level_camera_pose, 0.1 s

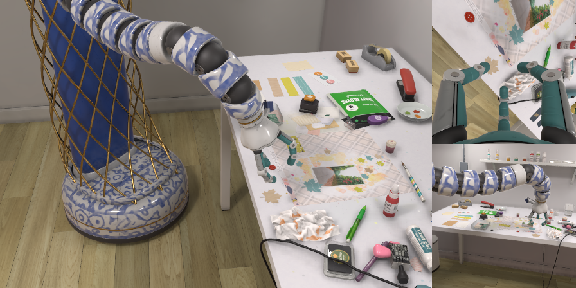R 141 702 944, 42 91 5, 56 -21 -80, 55, tips 0 -36 147, 31 18 146, -31 18 146. Camera 1547, 0 56 83, 100 0 0
R535676486542591505556479420055t500500500i500500500m500500500

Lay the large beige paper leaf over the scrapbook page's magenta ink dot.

R535682486542591505556479420056
